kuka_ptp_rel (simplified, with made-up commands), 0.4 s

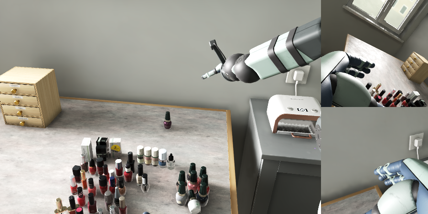R joints 169 -17 -21 131 39 -12 117, 376 -476 298, 62 -54 -56, -66 -75 0, 81, tips 13 -10 103, 18 89 104, 3 90 105, -11 90 102. L joints 131 57 37 123 -14 16 8, 536 96 241, 21 -97 -15, -97 -22 4, 81, tips 13 10 103, 18 -89 104, 3 -89 105, -11 -90 102. Torso joints 584. Camera 401 441 665, 15 -86 -48, -99 -17 0

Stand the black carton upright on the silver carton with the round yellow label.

R: PTP_REL {A1 0.32, A2 -0.11, A3 -0.25, A4 -0.28, A5 -0.13, A6 -0.34, A7 -0.58}
L: PTP_REL {A1 0.47, A2 0.11, A3 0.17, A4 -0.10, A5 0.58, A6 -0.28, A7 0.46}
SET_torso({t1 -12.3})
